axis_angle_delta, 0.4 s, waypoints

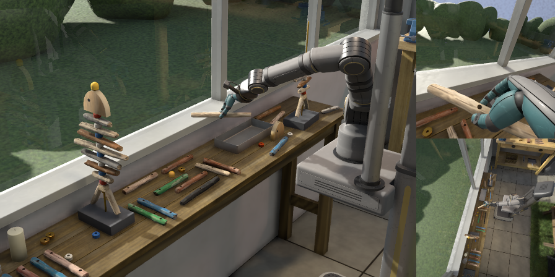R 468 195 217, 42 33 -85, 62 -79 0, 9, tips 13 23 104, 13 53 105, 6 37 53. Base. Camera -636 1607 957, 58 -70 -42, -77 -64 0

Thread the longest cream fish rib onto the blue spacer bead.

position: -2.3 2.6 7.0; rotation: -0.01 0.00 1.00 16.8; gripper: 0.0; thumb: 0.1 1.1 -0.3; index: 0.2 -1.1 -0.4; middle: 0.0 0.0 0.1
base: 0.0 0.0 0.0
